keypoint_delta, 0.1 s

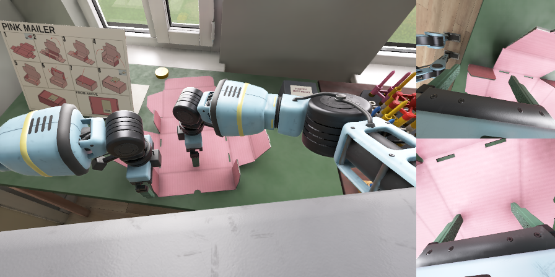R -44 589 335, 0 100 0, 10 0 -100, 108. L -161 537 219, 0 100 1, -10 -1 100, 110. Base. Head -6 58. Camera 604, 0 85 53, 100 0 0

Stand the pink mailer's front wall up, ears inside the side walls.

R501500500499501501499501501 L500504501
